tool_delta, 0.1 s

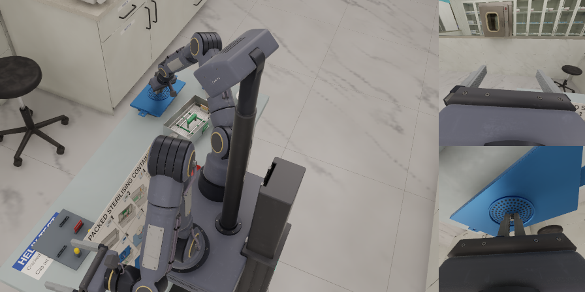R -189 1340 1447, -25 90 34, -81 0 -58, 9. L -313 1002 454, -96 7 26, 27 10 96, 110. Base. Camera 1421, 5 76 65, 100 -6 0

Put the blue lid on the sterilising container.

R525491453502500504491 L500499500500500500500 B500500500
